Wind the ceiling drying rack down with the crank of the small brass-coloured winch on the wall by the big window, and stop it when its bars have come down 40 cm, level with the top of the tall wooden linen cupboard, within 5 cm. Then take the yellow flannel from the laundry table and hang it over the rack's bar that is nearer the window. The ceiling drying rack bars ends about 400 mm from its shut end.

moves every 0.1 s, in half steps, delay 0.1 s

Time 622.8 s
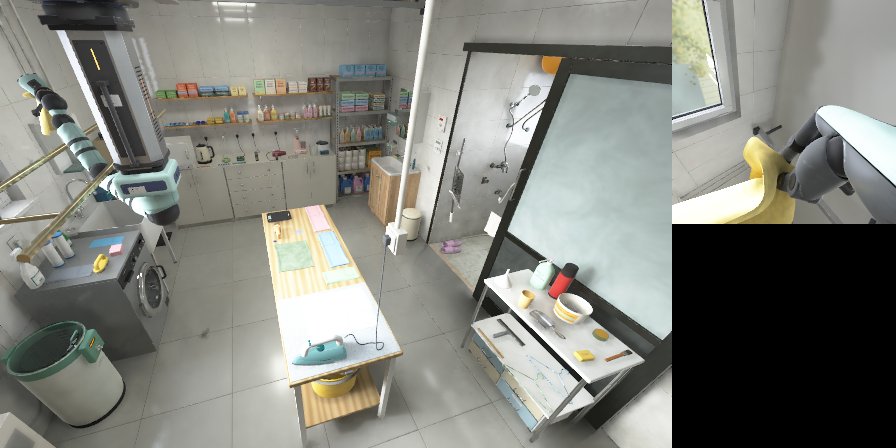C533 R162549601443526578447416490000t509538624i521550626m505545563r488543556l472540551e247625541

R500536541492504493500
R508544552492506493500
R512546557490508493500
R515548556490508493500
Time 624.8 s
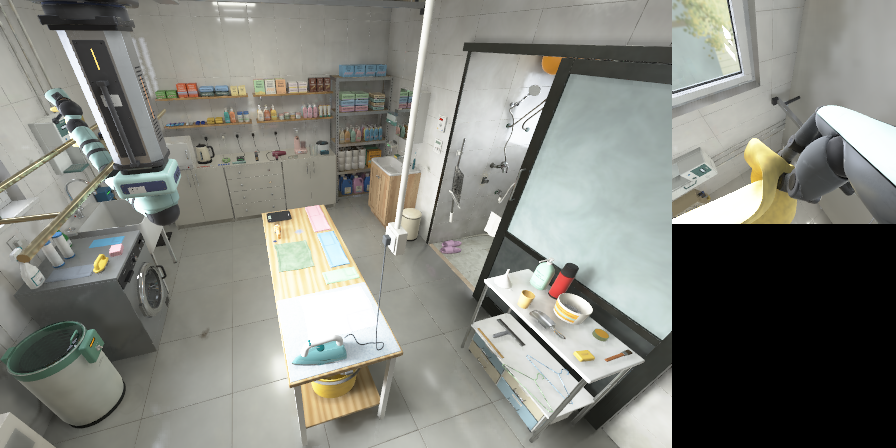C533 R167568623455542579439421507000t509538624i521550625m505545563r488543556l472540551e252628549

hold
hold
hold
hold
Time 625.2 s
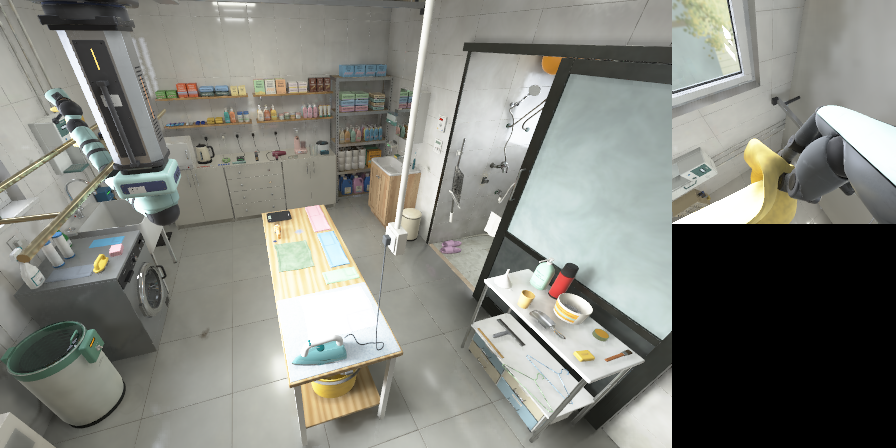C533 R167568623455542579439421507000t509538624i521550625m505545563r488543556l472540551e252628549

hold
hold
hold
hold
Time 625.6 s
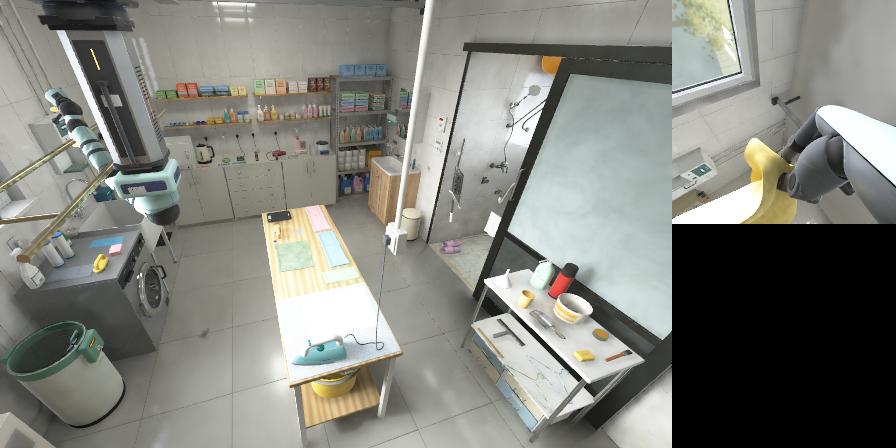C533 R167568623455542579439421507000t509538624i521550625m505545563r488543556l472540551e252628549

hold
hold
hold
hold
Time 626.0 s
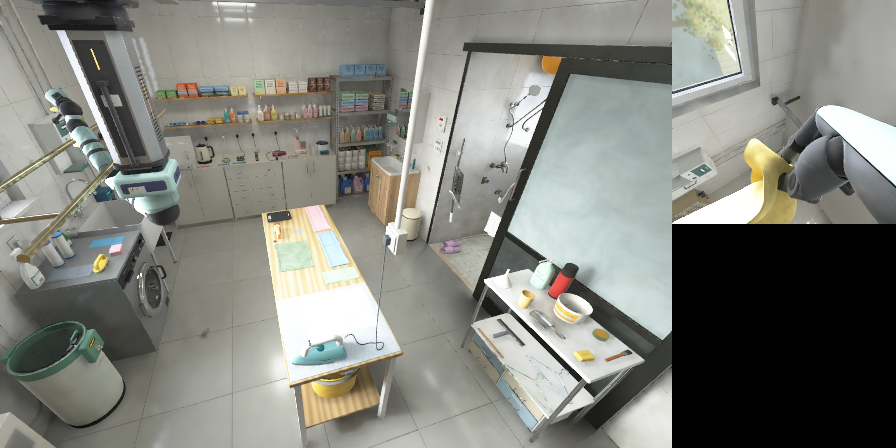C533 R167568623455542579439421507000t509538624i521550625m505545563r488543556l472540551e252628549

hold
hold
hold
hold
hold
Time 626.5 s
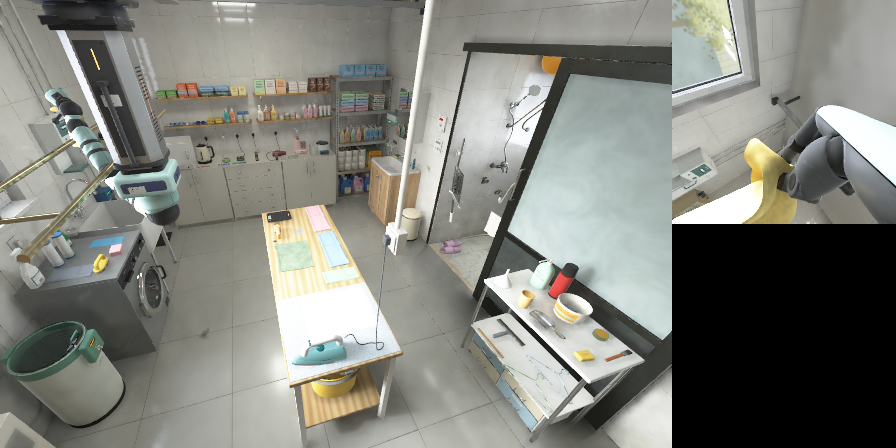C533 R167568623455542579439421507000t509538624i521550625m505545563r488543556l472540551e252628549

hold
hold
hold
R515516519494504499500
R529532539487508495500
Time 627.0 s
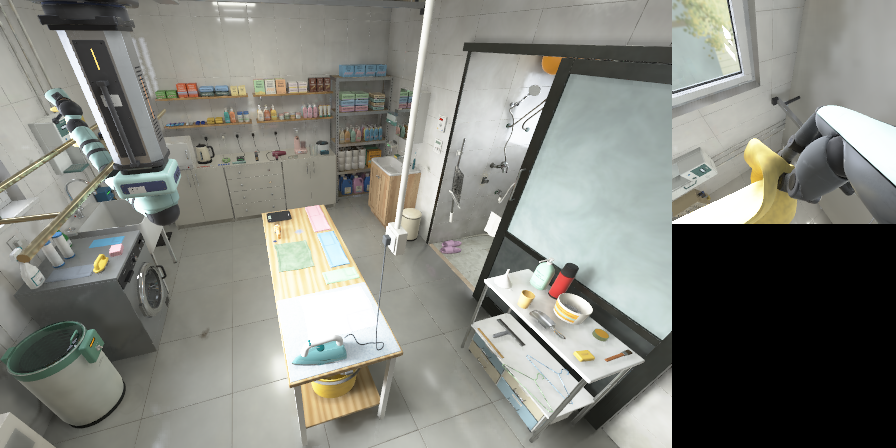C533 R167568623455543578439421507000t509538624i521550625m505545563r488543556l472540551e252629550

R536538547485510494500
R538536543484508496500t508519493i498479489
R541534538484508496500t508518494i498480490
R544530535483508498500i498481491
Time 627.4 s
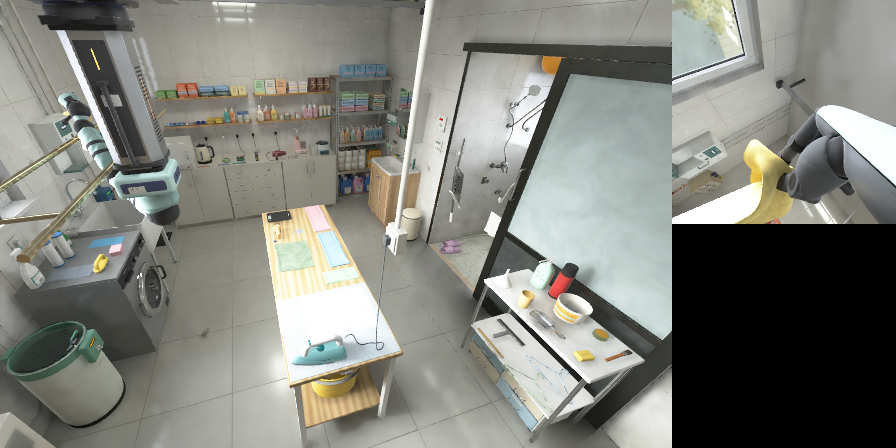C533 R176577633461553575437425521000t508538624i521549625m505545563r488543556l472540551e255631554

R547528530481508497500t508520494i498479490
R551528528481508497500t508518494i498481491
R543532521482508499500t508520493i498480490
R537536520484508500500t508519494i498482491
